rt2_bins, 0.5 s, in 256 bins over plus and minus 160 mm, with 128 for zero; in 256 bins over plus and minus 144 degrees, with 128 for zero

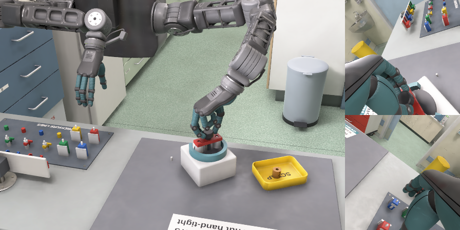R 450 90 176, 0 0 -100, 100 0 0, 96, tips 15 -12 123, 21 106 124, 4 106 125, -13 107 122. L 540 462 146, 1 1 -100, -54 84 0, 22, tips 17 -27 124, 24 -64 125, 6 -64 125, -10 -43 56. Camera 1470 642 753, -83 -25 -50, -27 96 -3

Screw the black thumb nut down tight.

0 128 128 128 128 128 128 0 128 128 128 128 128 128 128 128 128 128 128 128 128 129 129 128 128 82 231 128 142 132 129 122 130 128 122 130 128 128 128
